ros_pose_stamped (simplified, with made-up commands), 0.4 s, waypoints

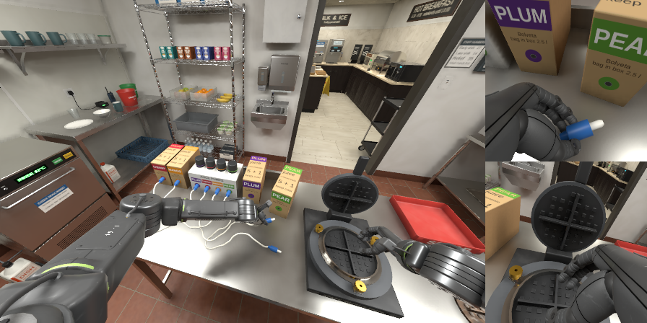R 450 -263 203, 13 37 -92, 94 -34 0, 32, tips 13 17 104, 19 62 106, 5 62 105, -8 34 55, -17 33 50. L 544 26 64, 2 -61 -79, -82 -47 34, 13, tips 11 -27 104, 21 -53 105, 6 -52 104, -8 -35 48, -18 -35 43. Base. Camera 138 20 682, 77 20 -60, 25 -97 0
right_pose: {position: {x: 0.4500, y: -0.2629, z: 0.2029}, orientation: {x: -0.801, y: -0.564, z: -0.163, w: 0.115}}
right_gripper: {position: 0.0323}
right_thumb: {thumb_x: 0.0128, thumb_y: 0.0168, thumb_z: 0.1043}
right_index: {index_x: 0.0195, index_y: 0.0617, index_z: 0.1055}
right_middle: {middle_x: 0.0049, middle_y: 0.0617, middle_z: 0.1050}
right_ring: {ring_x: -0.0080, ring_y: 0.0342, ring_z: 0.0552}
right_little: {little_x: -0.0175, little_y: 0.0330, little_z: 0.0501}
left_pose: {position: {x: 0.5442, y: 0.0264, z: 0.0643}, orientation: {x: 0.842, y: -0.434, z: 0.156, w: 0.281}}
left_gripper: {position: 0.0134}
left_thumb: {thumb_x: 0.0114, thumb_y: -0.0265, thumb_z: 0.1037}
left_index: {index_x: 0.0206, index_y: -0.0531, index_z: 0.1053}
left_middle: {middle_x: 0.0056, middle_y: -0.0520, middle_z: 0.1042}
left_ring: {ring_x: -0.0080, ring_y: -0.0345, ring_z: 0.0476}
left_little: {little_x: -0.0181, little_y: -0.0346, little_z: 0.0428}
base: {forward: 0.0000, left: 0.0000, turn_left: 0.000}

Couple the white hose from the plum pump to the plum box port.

right_pose: {position: {x: 0.4501, y: -0.2630, z: 0.2029}, orientation: {x: -0.801, y: -0.564, z: -0.163, w: 0.114}}
right_thumb: {thumb_x: 0.0121, thumb_y: 0.0161, thumb_z: 0.1039}
right_ring: {ring_x: -0.0081, ring_y: 0.0344, ring_z: 0.0553}
right_little: {little_x: -0.0173, little_y: 0.0330, little_z: 0.0503}
left_pose: {position: {x: 0.5537, y: 0.0587, z: 0.0642}, orientation: {x: 0.884, y: -0.276, z: 0.159, w: 0.341}}
left_gripper: {position: 0.0000}
left_thumb: {thumb_x: 0.0154, thumb_y: -0.0365, thumb_z: 0.1007}
left_index: {index_x: 0.0192, index_y: -0.0459, index_z: 0.1032}
left_middle: {middle_x: 0.0055, middle_y: -0.0499, middle_z: 0.1033}
left_ring: {ring_x: -0.0090, ring_y: -0.0355, ring_z: 0.0466}
left_little: {little_x: -0.0176, little_y: -0.0340, little_z: 0.0433}
base: {forward: -0.0001, left: 0.0000, turn_left: 0.000}
